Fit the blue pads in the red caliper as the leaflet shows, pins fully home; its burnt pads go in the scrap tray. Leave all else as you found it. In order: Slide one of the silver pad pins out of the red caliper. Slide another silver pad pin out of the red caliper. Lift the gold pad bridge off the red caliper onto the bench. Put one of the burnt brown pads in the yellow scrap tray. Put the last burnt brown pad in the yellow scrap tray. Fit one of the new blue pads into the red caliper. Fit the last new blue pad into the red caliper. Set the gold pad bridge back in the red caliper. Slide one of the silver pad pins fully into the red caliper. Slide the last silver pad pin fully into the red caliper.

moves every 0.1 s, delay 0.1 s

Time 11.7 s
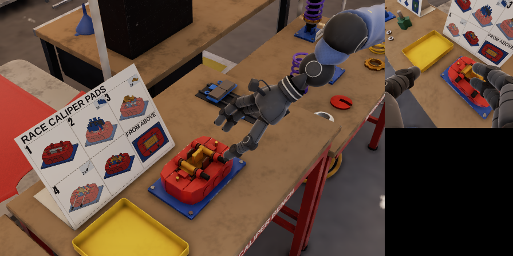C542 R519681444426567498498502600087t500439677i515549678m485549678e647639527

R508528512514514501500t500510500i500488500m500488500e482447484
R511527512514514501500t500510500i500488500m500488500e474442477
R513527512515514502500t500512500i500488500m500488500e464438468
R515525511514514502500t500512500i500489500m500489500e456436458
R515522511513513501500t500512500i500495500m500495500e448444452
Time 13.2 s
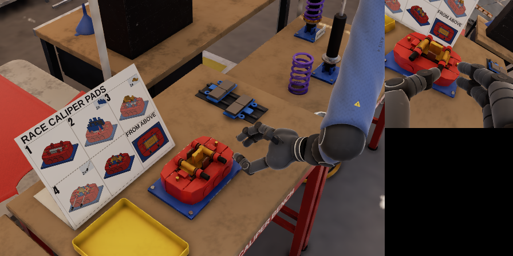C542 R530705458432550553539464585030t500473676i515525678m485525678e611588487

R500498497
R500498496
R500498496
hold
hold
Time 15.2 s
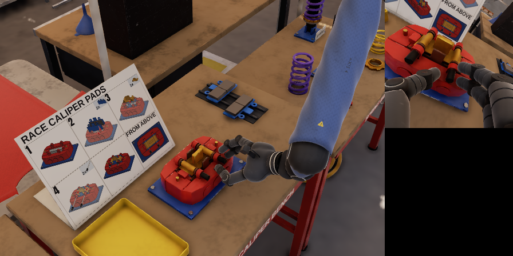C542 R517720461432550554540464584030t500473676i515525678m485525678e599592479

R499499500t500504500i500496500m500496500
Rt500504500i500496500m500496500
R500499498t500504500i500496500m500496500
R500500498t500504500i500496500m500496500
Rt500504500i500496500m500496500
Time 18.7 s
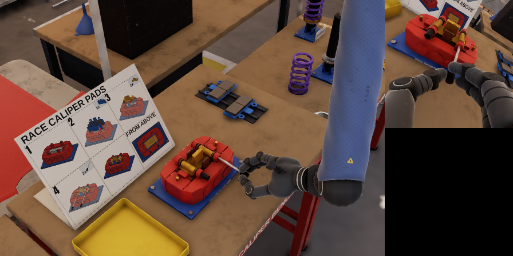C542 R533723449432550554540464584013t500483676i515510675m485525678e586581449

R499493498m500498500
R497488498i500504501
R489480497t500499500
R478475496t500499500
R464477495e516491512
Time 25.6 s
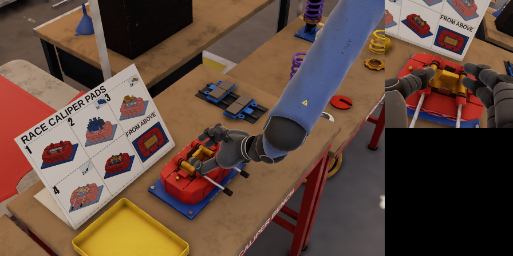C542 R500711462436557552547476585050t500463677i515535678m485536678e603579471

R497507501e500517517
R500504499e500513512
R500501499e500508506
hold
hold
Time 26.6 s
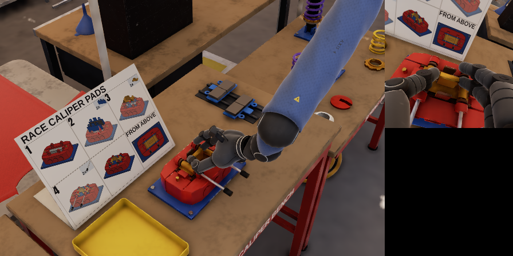C542 R499714464436558551547477585032t500472677i515524678m485529679e604584477

Rt500514494i500493497m500488495
Rt500524489i500487494m500480492
Rt500526488i500485494m500476491
R500495499t500523491i500490497m500474492
R500490499i500495499m500473491
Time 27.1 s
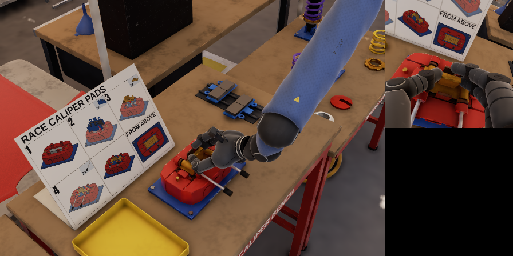C542 R498714464436558551547477585021t500477675i515510672m485531678e604584477

R502482500t500522491i500497500m500471491
R505476502m500470490
R513475507
R524478514
R537485523e541490523
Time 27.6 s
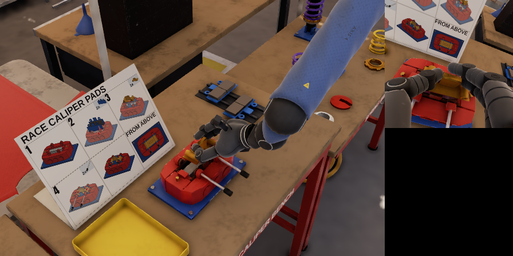C542 R502705467436558551547477585019t500479675i515507672m485532679e610579478

R545494529e546495529
R549504531e547504534
R549514531e545513537
R547523530t500520492m500468489e542521538
R544528528e539527537
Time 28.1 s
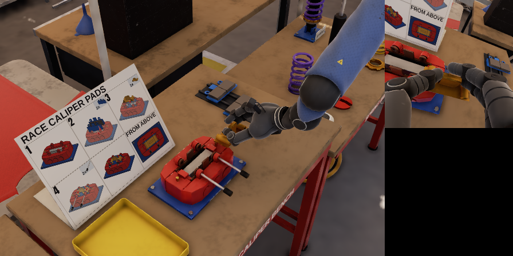C542 R528708485436558551547477585019t500479675i515507672m485532679e637579498

R540534525e535533537
R535536522e533539537
R525536515e530552540
R516533508e528562540
R507526503e522559533
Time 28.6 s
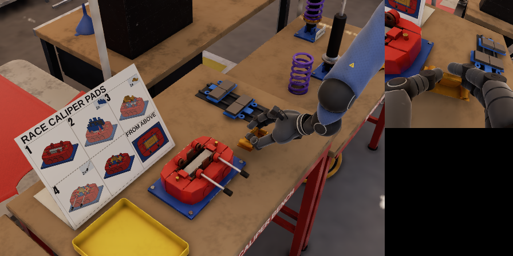C542 R543727496436558551547477585019t500478675i515507672m485532679e652601517

R503518500e517548524
R500509498e513534516
R500504497e511524511
Rt500522491i500498499m500466488e509515507
hold
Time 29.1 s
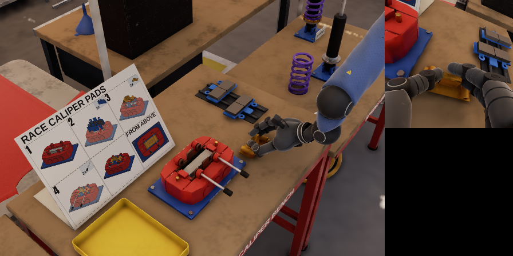C542 R544733497436558551547476585019t500478675i515507672m485532679e656615524

hold
Rt500516494m500474492e508509505
R500499498t500506498i500501500m500491498e511514507
R500498499t500499500m500501500e512517508
R500497499t500498500i500503501m500502500e512516507
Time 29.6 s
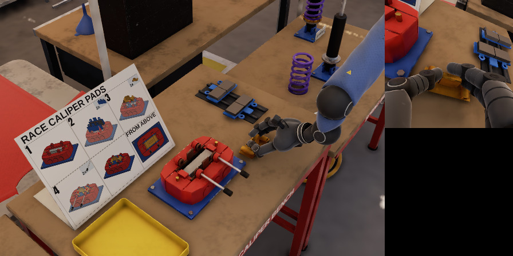C542 R544733497436558551547476585019t500477676i515506671m485533679e657618525

R500493498t500497500i500504501m500503500
R499490497499501501500t500497500i500505501m500504500
R497484495497503501500t500489500i500520504m500508499
R493481493493505501500i500522505m500505499
R488480489487510501500i500520504m500500499
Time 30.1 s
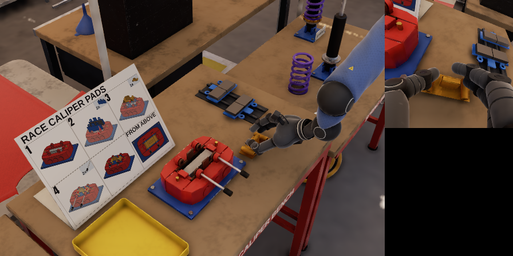C542 R543727496437560550550481585043t500467676i515523675m485541679e658617525

R483481485481514501500t500497501i500511503m500495500
R478483482477519501500t500498501i500506502m500495500
R476487480475522502500i500503501e477486489
R475488479474524501500e475489488
R475488479475525500500i500501500e475486486
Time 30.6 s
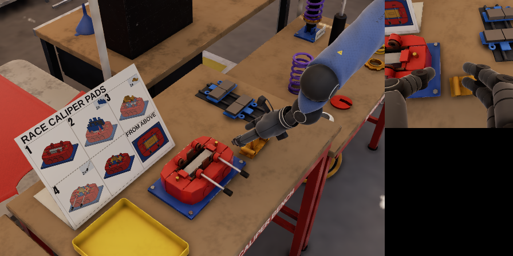C542 R532721487451577541576515563050t500463677i515535678m485536678e646608518

R475488479476526499500e474487485
R475488479477526498500e474494487
R474488479478527497500
R475489480480529496500e469502488
R474489479481530495500e466498483
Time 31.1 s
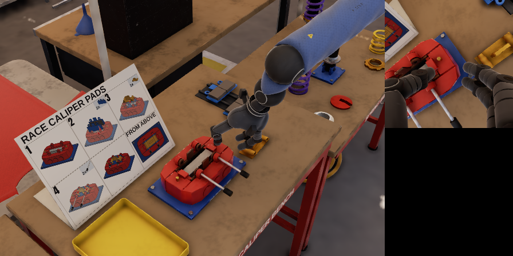C542 R521716476469592526595527516050t500463677i515535678m485536678e634604511

R474489479483530494500e465490477
R474489479484530493500e463489473
R475489480486530492500e464489472
R478490482488527492500e467492473
R481491485490523493500e472498479
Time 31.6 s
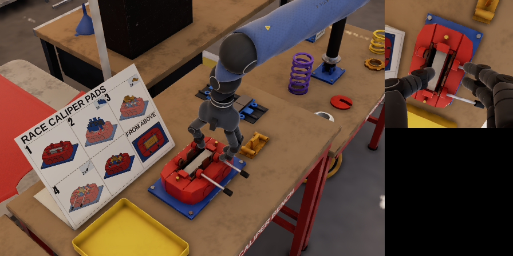C542 R509711465492599508590511458050t500463677i515535678m485536678e616599498

R487494489493517495500e479499484
R492496493496511496500e486495486
R496497496498505498500e492495490
hold
hold
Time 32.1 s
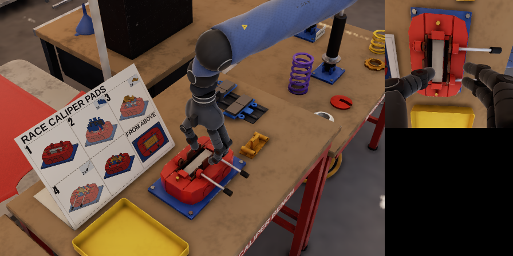C542 R504709461500600500578500438050t500463677i515535678m485536678e607595489

hold
R500501498t500509500i500491500m500491500
R500503498t500512500i500488500m500487500
R501506498t500513500i500488500m500487500
R501509499500501500500t500504499i500497499m500496499
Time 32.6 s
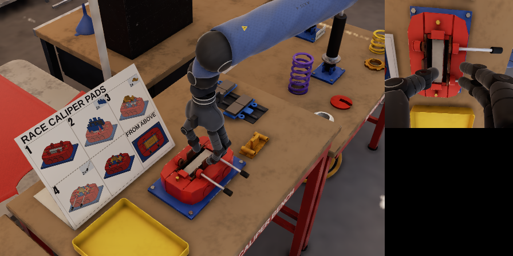C542 R504710461500600500579500438032t500472677i515526678m485527679e607596489

R501511499t500513496i500490497m500490497
R500512499t500504499i500497499m500497499
R500513498t500510497i500492498m500492498
R500512498t500496502i500501501m500502501
R500510498i500502502
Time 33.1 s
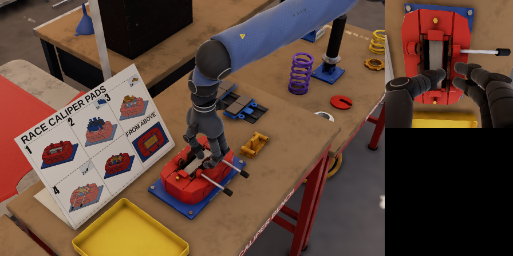C542 R504718461500600500578500437011t500484674i515517676m485517676e606600491

R500506498
hold
R500499499
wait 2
Rt500505500i500494500m500496501
R500498499
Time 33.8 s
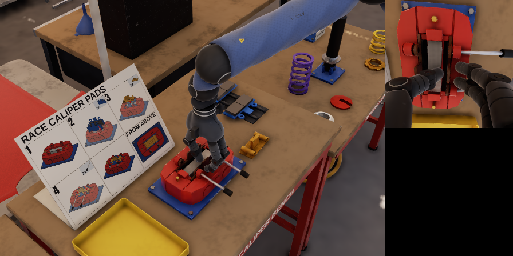C542 R504720461500600500578500437020t500479676i515520678m485520678e605601491

Rt500505500i500494500m500495500
Rt500505500i500494500m500494500
Rt500505500i500494500m500494500
Rt500505500i500494500m500495500
Rt500499500i500499499m500494499
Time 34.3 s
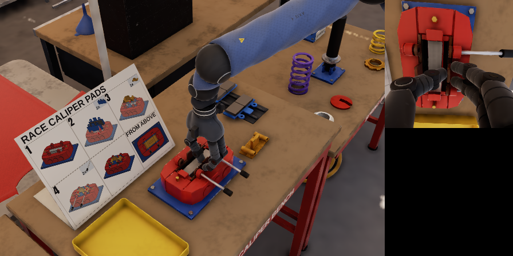C542 R504720461500600500578500437004t500486677i515512679m485513678e605601492

Rt500505498i500495498m500496498
Rt500515493i500487494m500489495
R500498499t500525487i500480491m500483492
R500494499t500527485i500478489m500481490
R500489499m500480490
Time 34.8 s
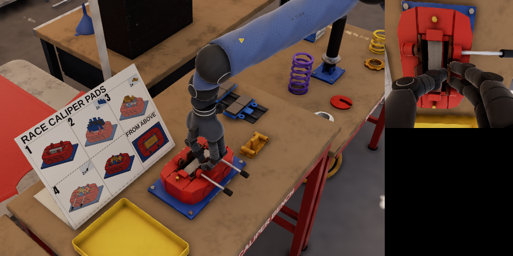C542 R504720461500600500578500437000t500488676i515510678m485510678e605601491

R500480498
R500472498m500481491e503485493
R498464497501500501500
R495462494502500502500
R486466486504500504500
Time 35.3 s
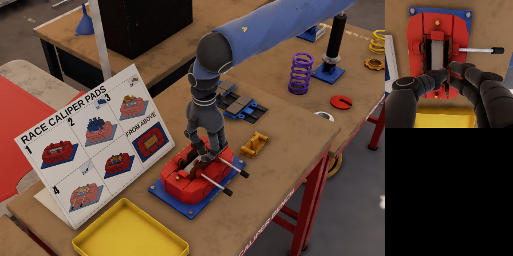C542 R504709461499600500578500437000t500489676i515510678m485510677e608595489

R475474478507500507500
R463486466510500511500e480491476
R456497459513500515500e474494471
R452505455514500517500e467499466
R451509454515500517500e463504462
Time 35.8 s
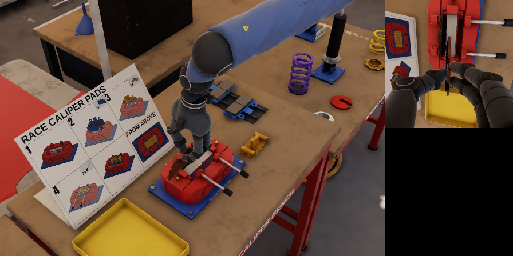C542 R487700446481597515576524439000t500489676i515509678m485510678e598588474

R451514455514500518500e459508458
R452518455514500518500e457512453
R453521456514500517500e456517449
R454524457514500517500e455522444
R457525461513500516500e457534453
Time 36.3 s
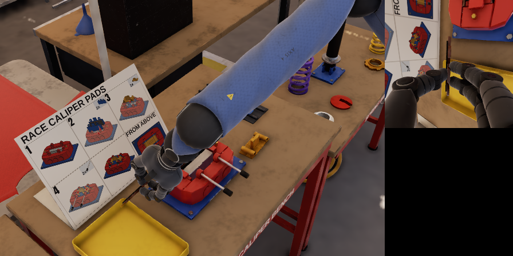C542 R464707426457583535565555448000t500489676i515509678m485510678e581592454

R463524465512500514500e461542463
R473519476509500511500e471536473
R483512484506500508500e481528484
R493504493e491518495
hold
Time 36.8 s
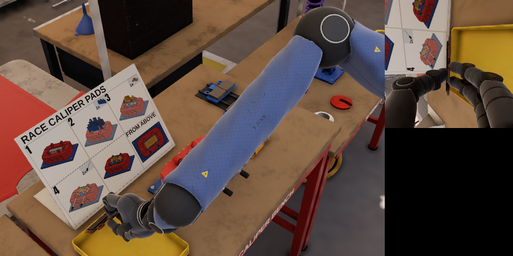C542 R446719410442566548551575458000t500489676i515509678m485510678e564609434

R501498500501499502500
hold
hold
hold
hold
R502498501
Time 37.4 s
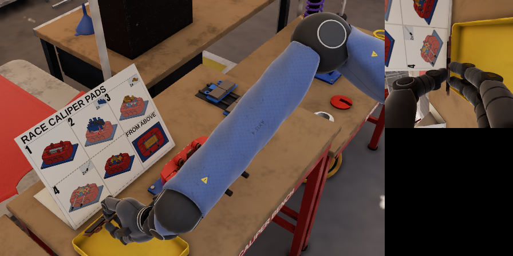C542 R446719409440564548550576459000t500489676i515509678m485510678e564609435

R503498502
hold
hold
hold
R501502499
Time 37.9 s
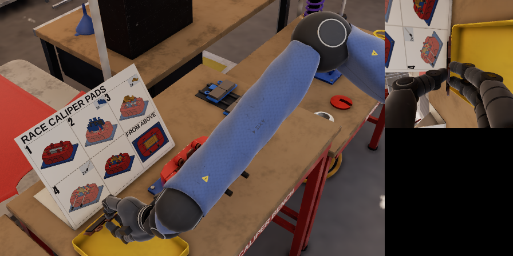C542 R446719410440564548550576459000t500489676i515509678m485510678e564609435

R501508499
R501516500
R501520500e493524506
R502519499e493531512
R502515499e495526511
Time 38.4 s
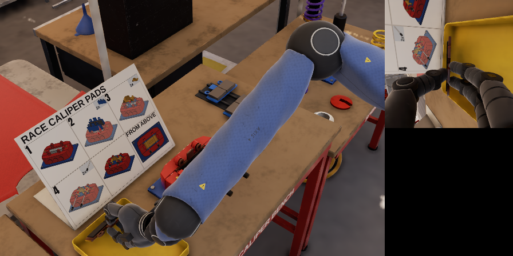C542 R446727410441565548550576459000t500489676i515509678m485510678e562614436

R502509500e496515504
R502504499e498507501
Re498504499
R501499500
hold
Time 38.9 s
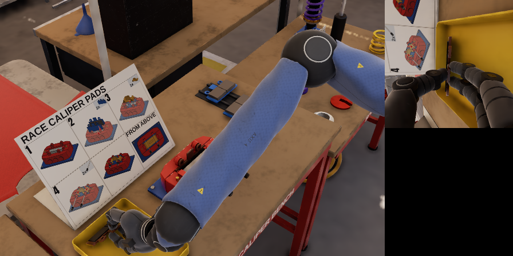C542 R446731410440564548550577459000t500489676i515509678m485510677e561621439

hold
Rt500520490i500484493m500485493
R501498499t500507497i500494498m500495498
Rt500499500i500501500m500501500
R501498499t500498500i500502500m500502500
Rt500497500i500503500m500503500
R501497499t500496500i500503500m500503500
R503493498t500493500i500509499m500508500
R505488497t500494500i500509499m500509500
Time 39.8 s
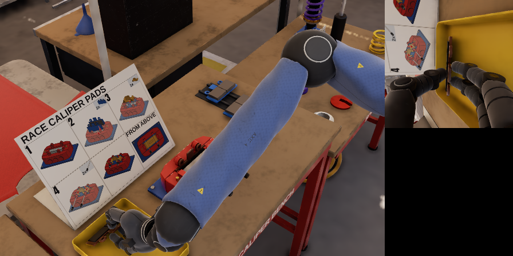C542 R446730410440564548550577459009t500484676i515515679m485515678e561620439

R510480496499500499500i500508499m500508499
R514475499498501498500
R521476511496501494500t500499500i500500499
R526480525493500491500i500497500m500498500
R531485539489500488500m500497501e532488555
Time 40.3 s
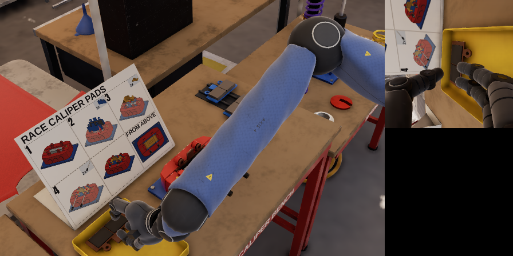C542 R453721412444569546554572456023t500478676i515523677m485524677e568613448

R534488548487500485500i500498501e537492560
R536490551486500484500e539496559
R536490551486500484500m500499500
R535491551486500484500e537490541
R535491551486499484500e534486532
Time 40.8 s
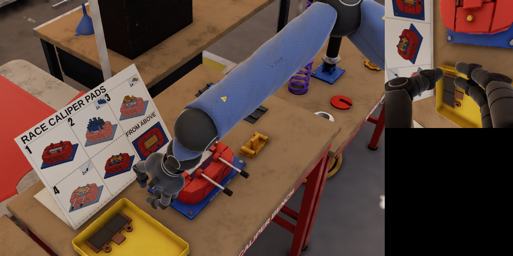C542 R471716437465589528569545444020t500478676i515521678m485521678e586608476

R535489550487499484500
R534491550487500483500e524494521
R532493548487500484500e518491512
R528495543488500486500e512495508
R522501531491500489500
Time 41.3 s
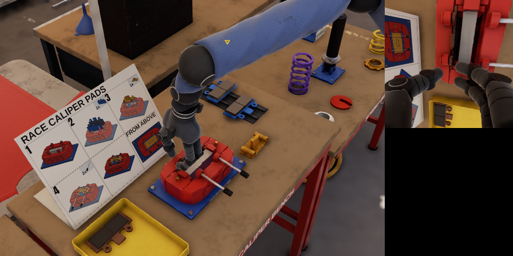C542 R486712461488599509577514438020t500478676i515521678m485521678e598602485

R514508520495500493500
R507514509498500496500
R503516502
R500512498
R500507498
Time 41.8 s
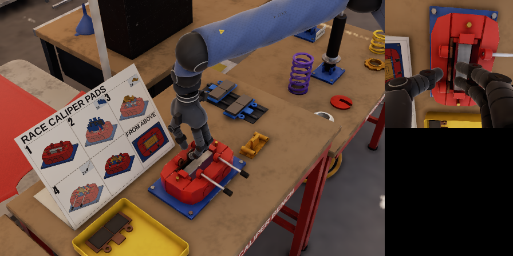C542 R493718471500600499578500438020t500478676i515521678m485521678e599606489

hold
hold
R500499499
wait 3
R500499498
R499498497
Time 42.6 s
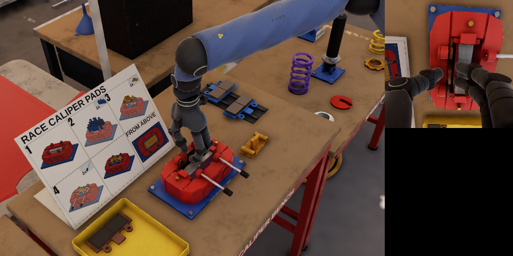C542 R493720471500600500578500438020t500478676i515521678m485521678e599607489

R499498497
hold
R500499498
hold
hold
Re498510504
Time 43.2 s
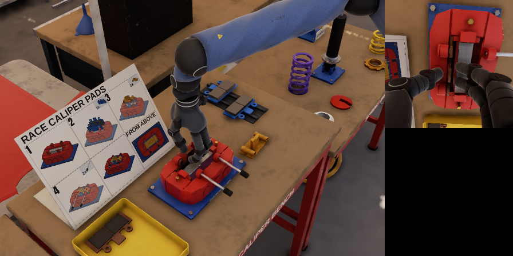C542 R493720470500600500578500438020t500478676i515521678m485521678e599607489

Re498517507
Re497521508
Rt500504500i500495500m500495500
R501499497
Rt500504501i500494500m500495500
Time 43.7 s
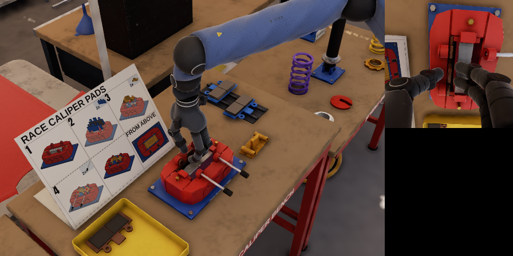C542 R493720470500600500578500438016t500480676i515519678m485519678e599613492

Rt500504501i500494500m500494500
Rt500505500i500494500m500495500
Rt500506500i500494500m500494500
Rt500506500i500494500m500494500
Rt500503499i500497499m500498499
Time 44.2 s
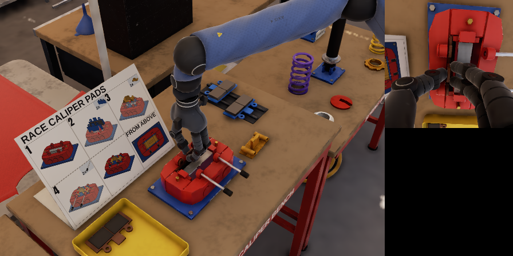C542 R493720470500600500578500438002t500486677i515511679m485511679e599612492

Rt500513493i500489494m500491495
Rt500522487i500482490m500483491
R500497498t500526485i500478489m500480490e498498497
R500493498i500479490e499492495
R500486498e499485492
R500478498e500480490
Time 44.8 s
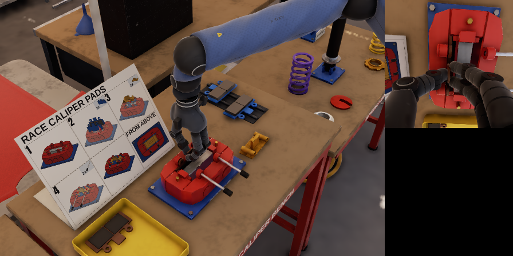C542 R493719470500600500578500437000t500489676i515510678m485510677e599609490

R500470498e501480490
R500464497e502482491
R497460493501500502500e502481490
R493461483504500504500
R489465471506500507500
